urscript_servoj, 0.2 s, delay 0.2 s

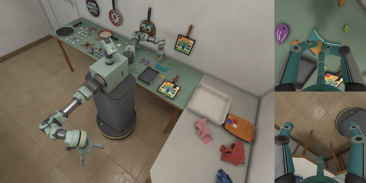R joints 159 93 -134 107 -149 154 24, 311 -538 205, 0 0 -100, -31 95 0, 142, tips 0 -82 147, 71 41 147, -71 41 147. L joints 92 118 -86 116 -138 113 23, 181 644 119, 4 22 -98, 46 86 21, 20, tips 0 11 142, 20 -6 146, -20 -7 146. Torso joints 321. Base. Camera 643 -561 1128, -31 51 -80, 81 58 5
servoj([2.7797, 1.6181, -2.3350, 1.8695, -2.6085, 2.6818, 0.4143]) # right
rq_move(0) # right
set_thumb([0.000, -0.082, 0.147]) # right
set_index([0.071, 0.041, 0.147]) # right
set_middle([-0.071, 0.041, 0.147]) # right
servoj([1.6035, 2.0619, -1.5012, 2.0256, -2.4052, 1.9700, 0.3961]) # left
rq_move(220) # left
set_thumb([0.000, 0.011, 0.142]) # left
set_index([0.020, -0.006, 0.146]) # left
set_middle([-0.020, -0.007, 0.146]) # left
set_torso([0.321])
set_base([0.000, 0.000, 0.0000])

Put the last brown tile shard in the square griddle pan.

servoj([2.7791, 1.6206, -2.3336, 1.8713, -2.6114, 2.6835, 0.4130]) # right
servoj([1.5492, 1.8355, -1.4906, 1.9597, -2.2877, 1.9630, -0.0594]) # left
rq_move(247) # left
set_thumb([0.000, 0.010, 0.142]) # left
set_index([0.006, -0.003, 0.140]) # left
set_middle([-0.006, -0.004, 0.140]) # left
set_base([0.000, 0.000, -0.0001])
